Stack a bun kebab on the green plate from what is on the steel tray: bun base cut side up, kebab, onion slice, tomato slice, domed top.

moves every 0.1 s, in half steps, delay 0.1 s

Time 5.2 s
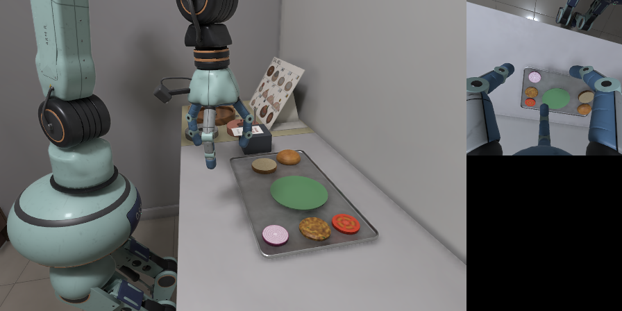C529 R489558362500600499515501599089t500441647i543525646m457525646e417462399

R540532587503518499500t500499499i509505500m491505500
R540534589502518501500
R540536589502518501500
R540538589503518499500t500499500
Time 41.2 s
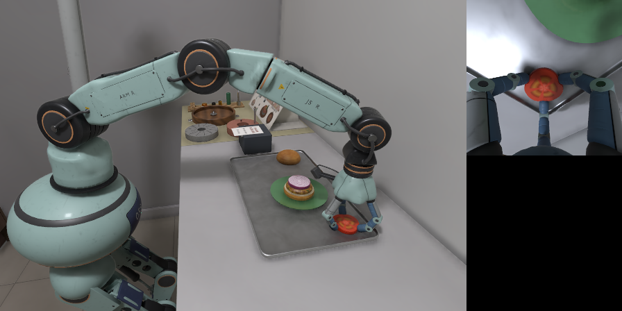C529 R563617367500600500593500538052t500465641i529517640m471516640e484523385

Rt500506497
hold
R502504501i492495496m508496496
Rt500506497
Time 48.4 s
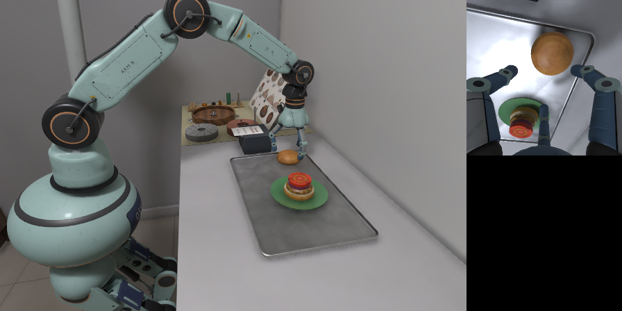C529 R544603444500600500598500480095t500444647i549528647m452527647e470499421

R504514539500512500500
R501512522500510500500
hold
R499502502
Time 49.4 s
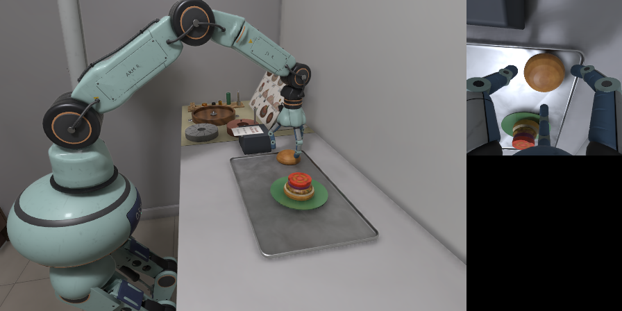C529 R545607452500600500596500472095t500444647i549528647m452528647e472503426

R500536500
R500528500
R500516500
R500510500
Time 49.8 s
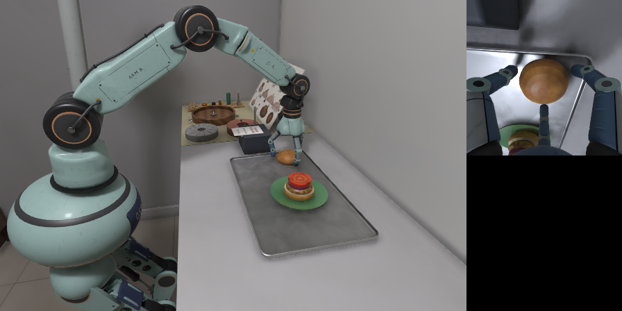C529 R545615452500600500596500472095t500444647i549528647m452528647e474507426

R500506500
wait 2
R500500500m499501500
R500498500t500506500i496498500m504498500
Ri492495500
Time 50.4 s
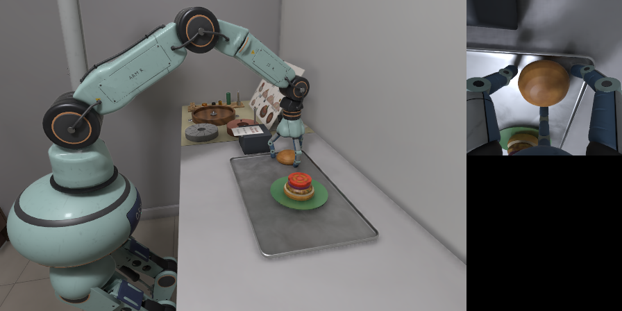C529 R545616452500600500596500472095t500444647i549528647m452527647e474507427

Rt500504500i496498500
Rt500504500i496498500m504498500
Rt500504500i497498500m504498500
Rt500502500i497498499
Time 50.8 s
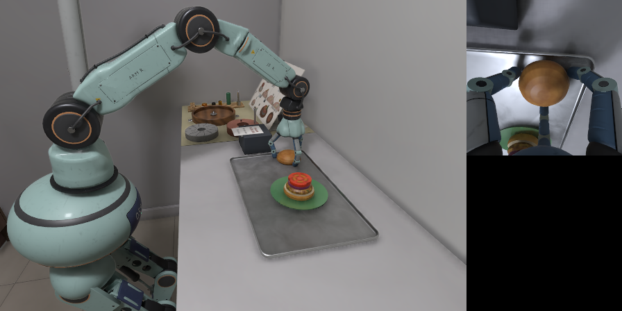C529 R545615452500600500596500472084t500451647i543525647m456525647e474507426

Rt500502500i496498499m503498500
Rt500502500m503498500
Rt500503500i497498500
Ri497498500m503498500
Rt500503500i497498500
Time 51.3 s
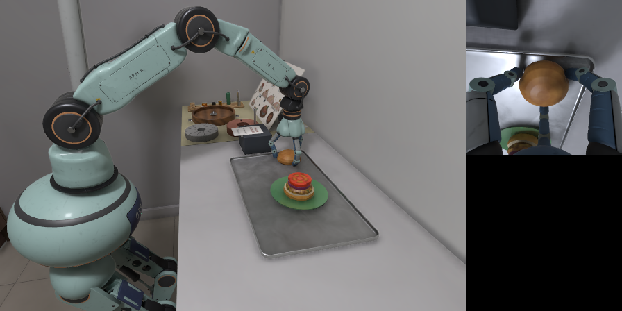C529 R545615452500600501596500472076t500453647i539523646m460523647e474507426

hold
R500496500
R500492500
R501484498
R500478494
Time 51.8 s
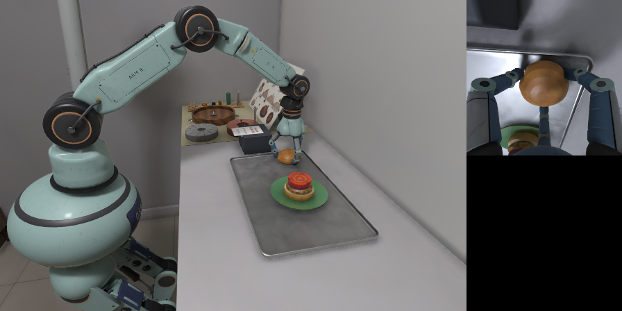C529 R545614452500600501596500472074t500455647i538522646m460523647e474507426

R498464474
R497456453
R495458433
R495464420
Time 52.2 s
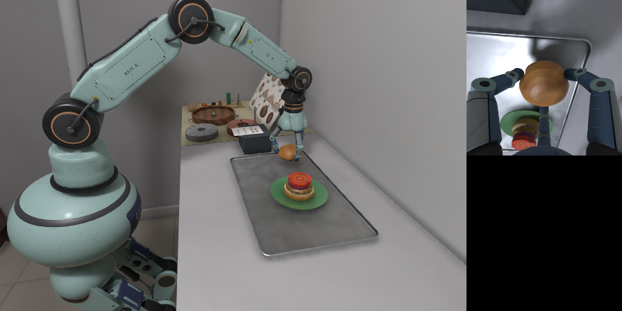C529 R544607445501600501596500472074t500455647i538522646m460523647e472502423

R496472412
R496478412
R496482412
R496486412
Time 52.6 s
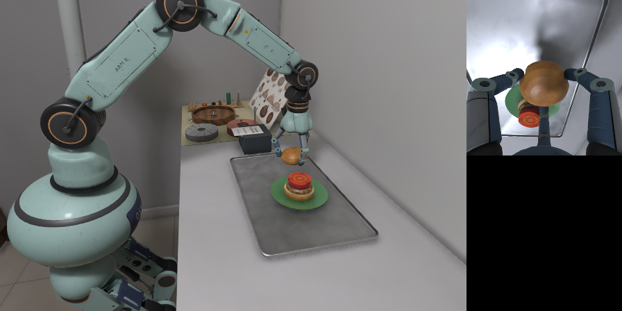C529 R543601426501600501596500472074t500455647i538522646m460523647e468495414

R496490412
R497492415
R498492425
R497494440
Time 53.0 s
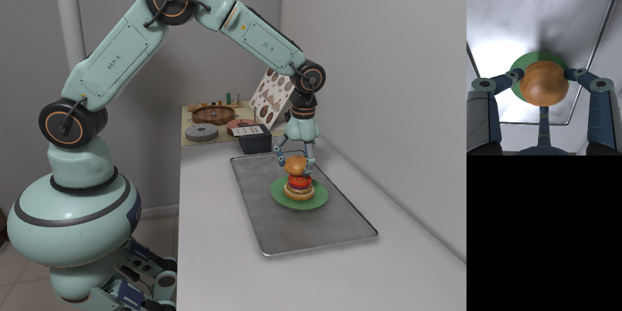C529 R542598407500600501596500472074t500455647i538522646m460523647e467491406

R497498459
R499500477
R499500489
hold
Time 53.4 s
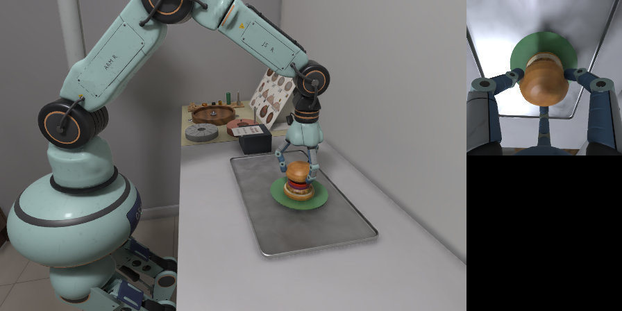C529 R542598400500600501596500472074t500455647i538522646m461523647e466491402

hold
hold
hold
R501508503
R501514504
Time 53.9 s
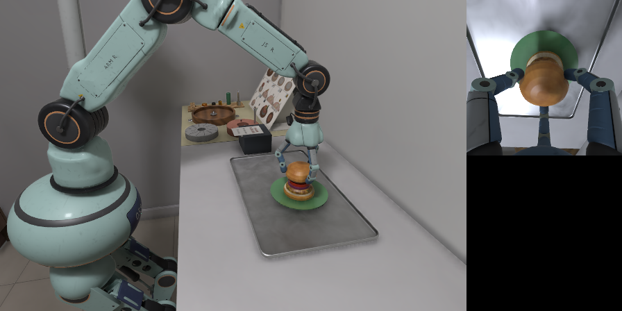C529 R542598399500600500596500472074t500455647i538522646m461523647e466491401

R499514502
R500512500
R500508500
R500504500
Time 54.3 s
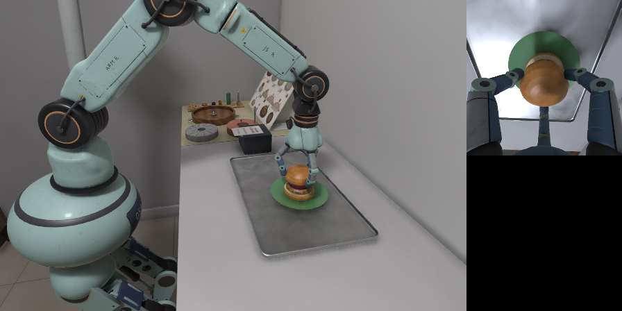C529 R542601400500600500596500472074t500455647i538522646m461523647e467492402

Rt500498500i502501500m499501500
R500500500t500494500i506504500m495503500
R500498500t500491500i509505500m492505500
R500496500
R500496500
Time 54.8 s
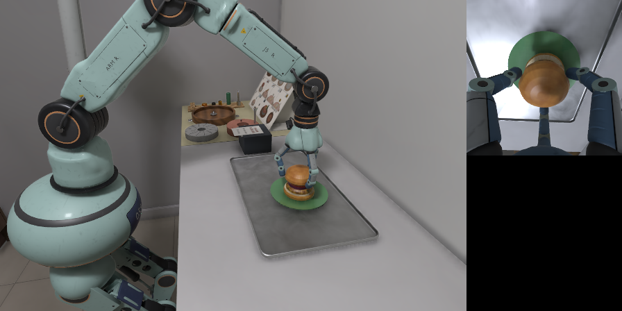C529 R542601400500600500596500472084t500450647i543525647m457525647e467492402

R500496500t500498500
hold
hold
hold
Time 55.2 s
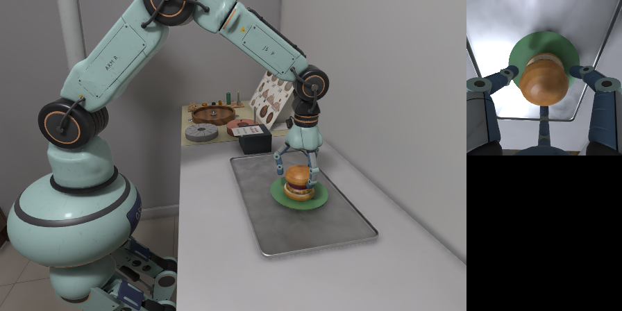C529 R542600400500600500596500472093t500445647i547527646m453527647e467492402

R498478499t500493500i507504500m494504500
R496452501
R485426501
R473410499
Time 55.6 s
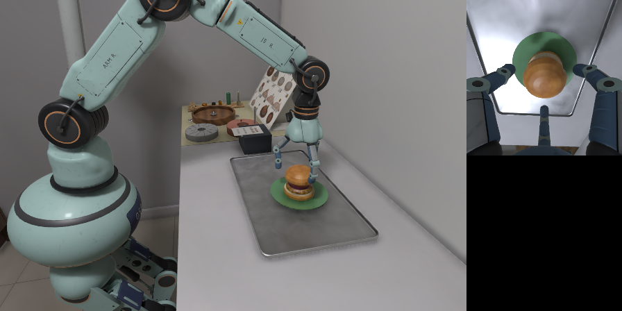C529 R541593400500600500596500472105t500439647i552530647m448530647e465489402

R458408499
R448414499499500502500m499500500
R445436501
R449454500
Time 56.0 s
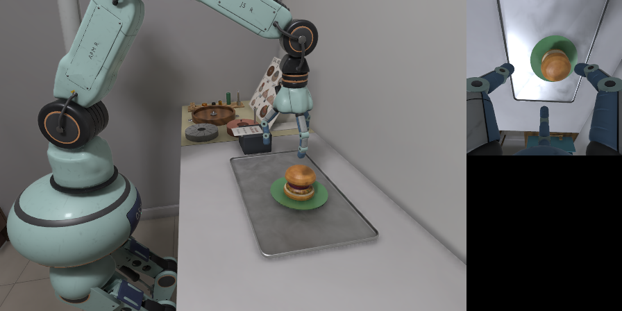C529 R531574400501600500596499472107t500438647i553531646m447531647e452478402

R462472500
R475484498
R490496499
hold
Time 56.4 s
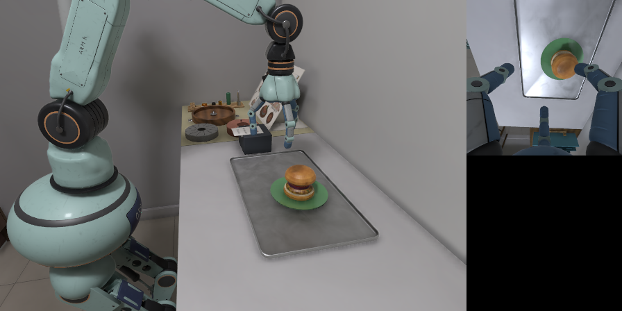C529 R524569400500600500596500472107t500438647i553531646m447531647e443473402

hold
R500500500
hold
hold
